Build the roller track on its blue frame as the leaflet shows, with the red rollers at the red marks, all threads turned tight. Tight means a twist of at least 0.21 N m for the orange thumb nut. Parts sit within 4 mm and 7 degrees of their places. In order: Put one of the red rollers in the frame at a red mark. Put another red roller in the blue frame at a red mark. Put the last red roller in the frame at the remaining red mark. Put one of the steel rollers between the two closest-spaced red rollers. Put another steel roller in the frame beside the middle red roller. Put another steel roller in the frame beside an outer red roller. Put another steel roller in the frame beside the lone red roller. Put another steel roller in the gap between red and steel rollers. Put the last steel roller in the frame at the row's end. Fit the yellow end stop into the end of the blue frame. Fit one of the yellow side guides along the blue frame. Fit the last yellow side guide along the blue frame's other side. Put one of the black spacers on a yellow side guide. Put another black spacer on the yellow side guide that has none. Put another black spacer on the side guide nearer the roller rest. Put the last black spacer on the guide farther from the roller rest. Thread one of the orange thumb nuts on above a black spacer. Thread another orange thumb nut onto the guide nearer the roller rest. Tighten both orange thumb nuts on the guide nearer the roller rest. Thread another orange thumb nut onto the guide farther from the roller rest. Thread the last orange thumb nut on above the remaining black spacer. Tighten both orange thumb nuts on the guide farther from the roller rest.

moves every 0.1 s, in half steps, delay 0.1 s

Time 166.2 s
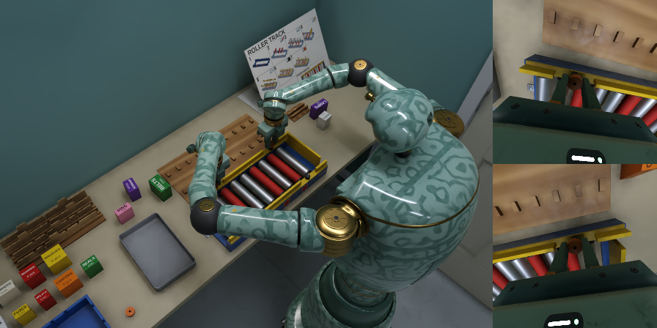C552 R528808509500600500573500569026e596731523 L478806462500600500573500569025e481740391

hold
R500502500500546500504 L500504500500546500505
R502504499500590500500 L500506500500592500500
R502504499500606500500 L502506499499606498500
R502504499498608501500 L502506499499608498500
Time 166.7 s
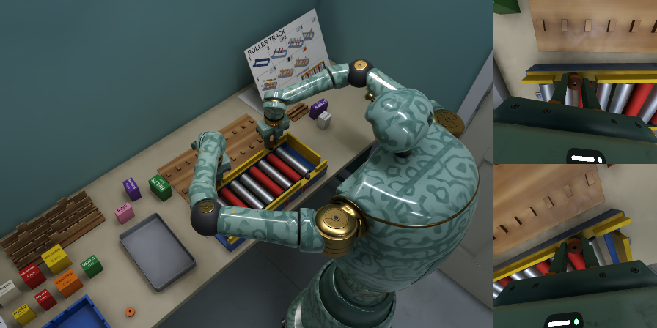C552 R528808509500600500591500541026e596732523 L478806462500600500591500541025e481741390

R503504501498608501500 L502506499500608500500
R503504501500608500500 L502506499500608500500
R502504499500610500500 L500506500499610498500
R502504499498608501500 L500506500499610498500
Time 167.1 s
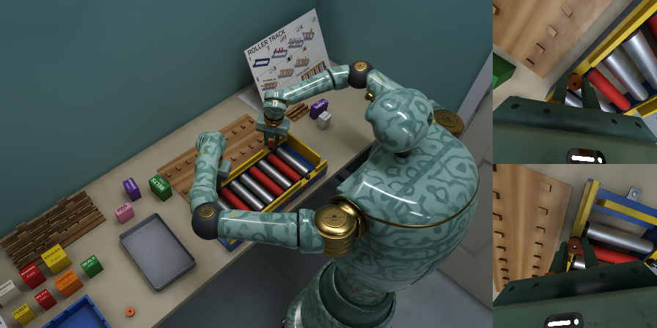C552 R528808509500600501588501453026e597734523 L478807462500600500588500452025e482746390

R502504499498608501500 L499506498500608500500
R502504499499608498500e503524501 L500506500500608500500
R502504499499608498500 L500506500500608500500
R502504499498608501500 L500506500502608499500
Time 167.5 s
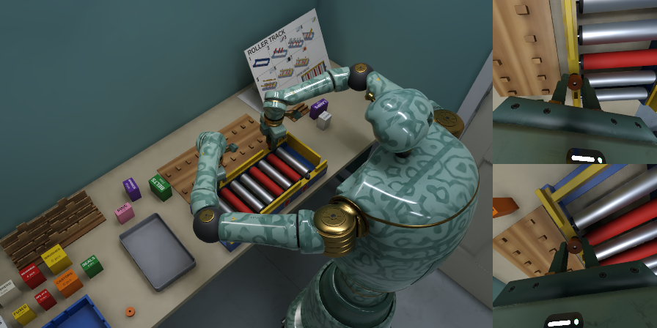C552 R528808509500600501536501407026e597737524 L478807462500600500535500406025e482749390

R502504499498608501500 L500506500499608498500
R502504499497610499500 L500506500500610500500
R502504499497610499500 L500506500500610500500
R502504499498608501500 L500506500500610500500
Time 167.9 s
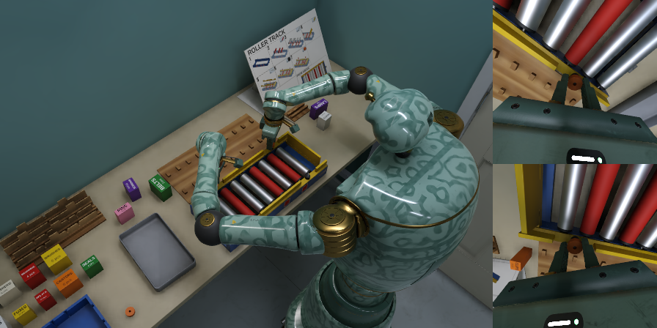C552 R528808509500600501456500410026e598741524 L478807462500600500456500410025e483752389

R502504499498608501500 L501506502502608499500
R502504499497610499500 L501506502499610498500
R502504499497608499500 L501506502499608498500
R502504499498608501500 L501506502502594499512
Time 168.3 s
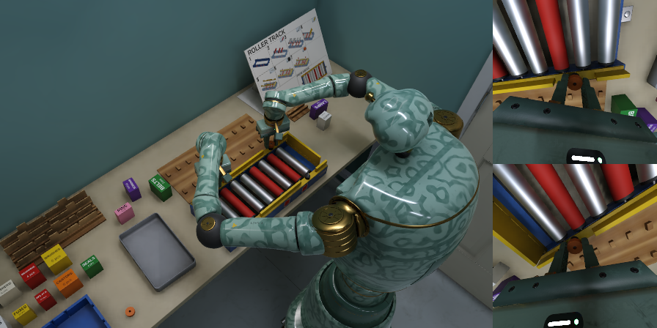C552 R528808509500600500402500481026e599745524 L478807462500600500402500482025e484756390

R502504499498608501500 L501506502502518499500
R502504499497608499500e503532494 L501504502500438500500
R502504499497608499500 L500498500500400500500
R502504499500610500500 L500498500500392500500
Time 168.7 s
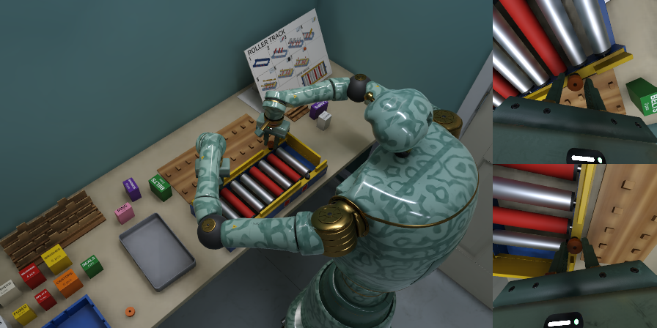C552 R528808509500600500413500550026e599749523 L478808462500600500401500487037e484757390

R502504499500610500500 L500498500500392500500
R502504499498594501511 L502500499500394500500
R502504499498520501500 L502498499500394500500
R502504499499440498500 L502498499498392501500
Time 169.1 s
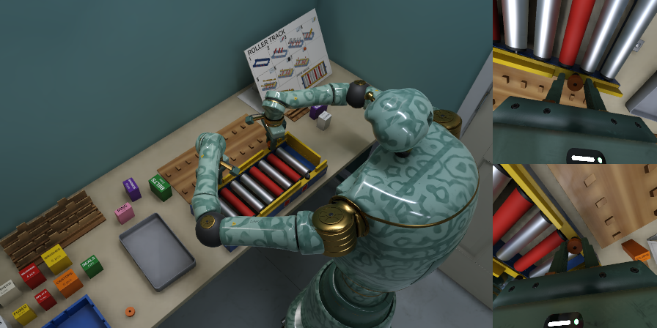C552 R528808509499600501473499596031e599754522 L477808462500600501442501419037e483753389

R500500500500404500500 L500498500498392501500
R500498500500400500500 L500500500500394500500
R502498499500398500500 L502500499500392500500
R502498499500398500500 L502500499500392500500
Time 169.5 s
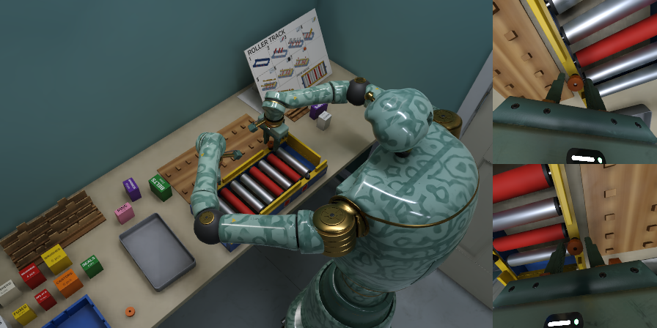C552 R528809509500600500424500565037e599750523 L477808462500600500520500402037e482750390

R500498500501398502500 L500498500500392500500
R500498500501398502500 L500498500500394500500
R502500499502398499500 L499498498498394501500
R502500499502400499500 L501500497498394501500e497478502
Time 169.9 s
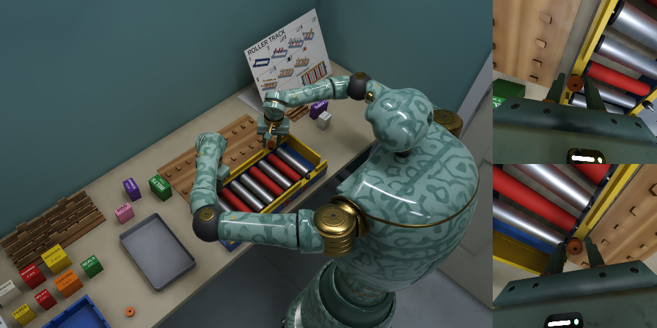C552 R528809509500600500400500493037e599746523 L477808462500600500585500448037e482747390

R500498500500400500500 L502498499500392500500
R501498502500400500500 L502498499500392500500
R502498499500398500500 L502500499500394500500
R502498499500398500500 L500500500501394502500
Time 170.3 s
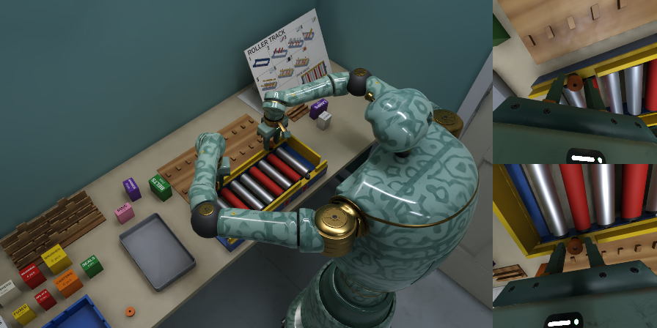C552 R528809509500600500433500426037e598741524 L478808462500600500596500527037e481743390

R502500499500398500500 L500498500501394502500
R500500500500398500500 L502498499500392500500
R499500498500398500500e499494498 L502498499500392500500
R500498500500400500500 L500498500500408500485
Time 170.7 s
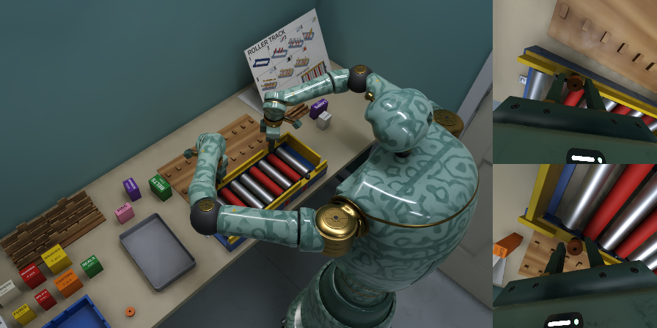C552 R528809509500600500505500400037e597738523 L478808462500600500547500589037e481739391

R502498499501400502500 L500498500500484500500
R502498499501398502500 L502500499500566500500
R502500499500400500500 L502500499500602500500
R500498500500400500500 L502500499499608498500
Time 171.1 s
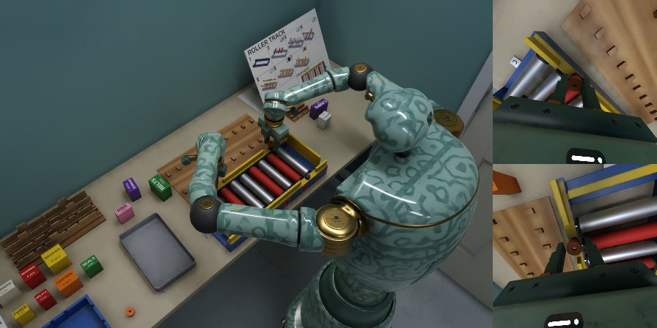C552 R528809509499600500580501440037e597735523 L477808462500600500543500590025e481740391

R500498500502398499500 L502500499499608498495
R502500499502412499485 L502500499500608500500
R501498497500484500500 L502500499502606499500
R502498499500560500500 L502500499502606499500
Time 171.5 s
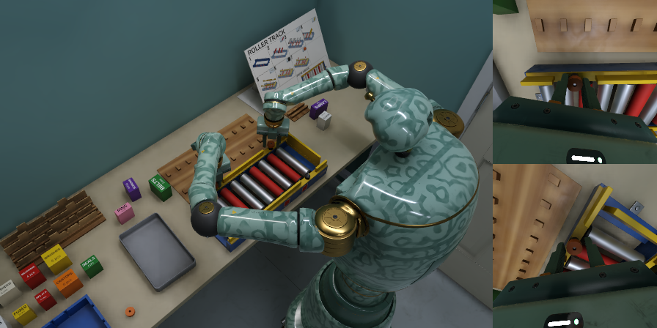C552 R528809509500600500600500500037e596733523 L478808462500600500595500530025e481744390

R500500500500596500500 L502500499500608500500
R500500500498602501500 L502500499500608500500
R502500499498602501500 L499500498500608500500
R502500499500602500500 L499500498500606500500
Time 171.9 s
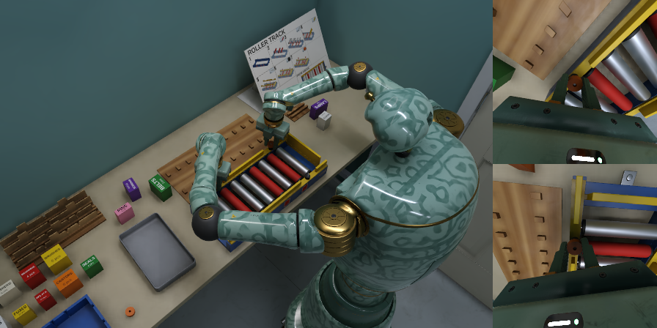C552 R528809509500600500582500443025e597735523 L478808462500600501592500460025e482746390

R502500499500602500496e504520502 L500500500500606500500e501508502
R502500499498600501500 L500500500500606500500
R502500499498602501500 L500500500500608500500
R502500499498602501500 L500500500500608500500
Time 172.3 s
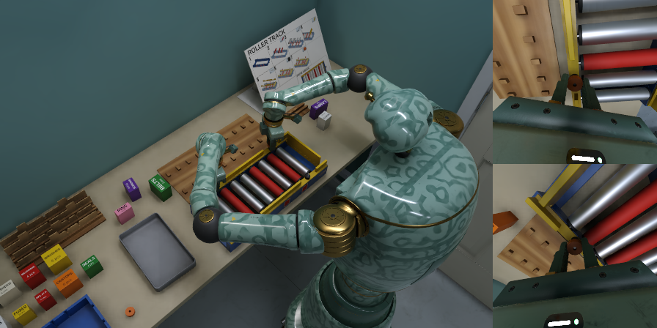C552 R528809509500600500509500400025e598739524 L478808462500600500524500403025e482750390

R502500499498602501500 L500500500500608500500
R502500499498602501500 L500500500500606500500
R502500499497602499500 L500500500500606500500
R502500499497602499500 L501500502502608499500
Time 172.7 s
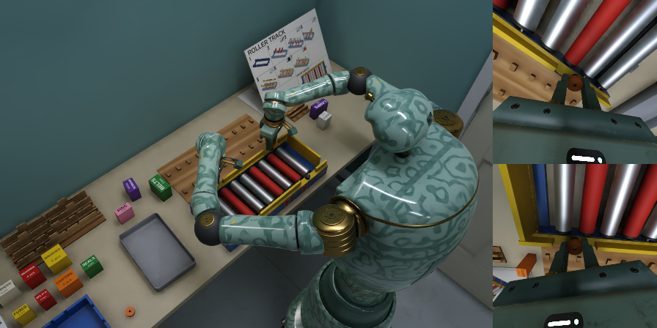C552 R528809509500600501436500423025e598742524 L478808462500600500446500416025e483753390

R502500499500602500500 L501500502502608499500
R502500499500602500500 L501500502502608499500
R502500499498602501500 L501500502502608499500
R502500499498602501500e505528497 L501500502500592500512
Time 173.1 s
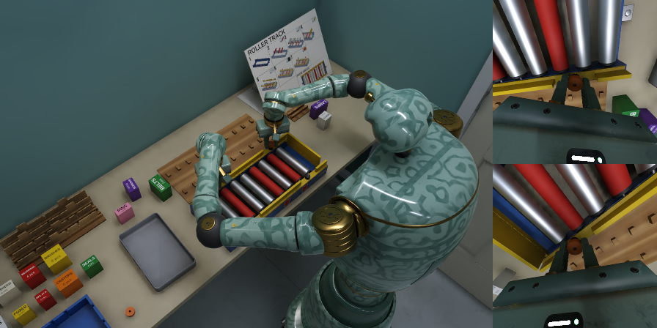C552 R528809509500600501402500480025e598745523 L478808462500600500404500472025e484756390

R502500499498602501500 L501500502500516500500
R502500499498602501500 L501500502502436499500
R502500499500602500500 L502498499502398499500
R502500499500600500500 L502498499500394500500
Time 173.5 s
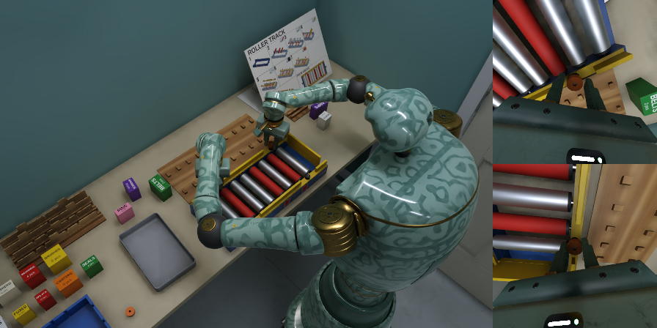C552 R528809509500600500416500555025e599750523 L477808462500600501401500486037e484757390

R502500499498600501500 L503498501500394500500
R502500499498588501512 L502498499500392500500
R502500499500516500500 L502498499500394500500
R502500499500438500500 L502500499500392500500
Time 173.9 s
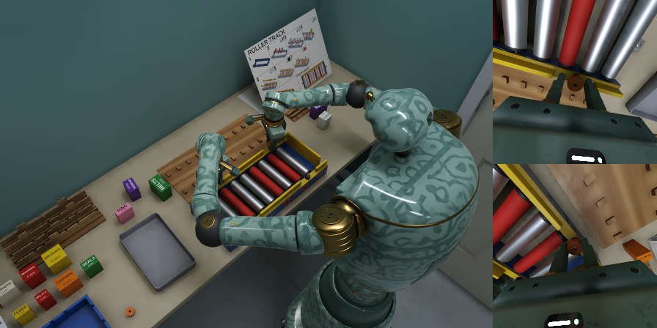C552 R528809509500600500474500597034e599754522 L477808462500600501442501418037e483753389

R500498500500404500500 L500498500498392501500
R502498499500398500500 L500498500498392501500
R502498499500398500500 L502498499500394500500
R500498500500406500500 L502500499500402500500
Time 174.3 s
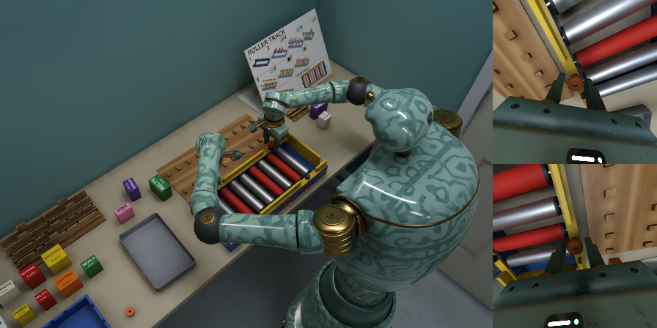C552 R528809509500600500424500565037e599750523 L477808462500600500520500402037e482750390

R500498500500442500500 L500498500500438500500
R500500500500480500500
R502500499
L501500497
